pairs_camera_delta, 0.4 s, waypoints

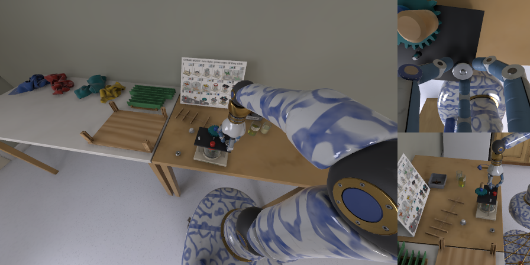R 131 46 581, 0 63 77, 79 48 -39, 31, tips 0 -26 147, 20 11 146, -18 12 146. Base. Camera 624, 0 -64 -77

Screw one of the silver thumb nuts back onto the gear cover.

position x=+0 y=-1 z=+0 rotation rx=+0.1 ry=-30.9 rz=-38.1 grip=+5 thumb thumb_x=+0 thumb_y=-1 thumb_z=+0 index index_x=+2 index_y=+2 index_z=+0 middle middle_x=-3 middle_y=+1 middle_z=+0 | base forward=+0 left=+0 turn_left=+0.0
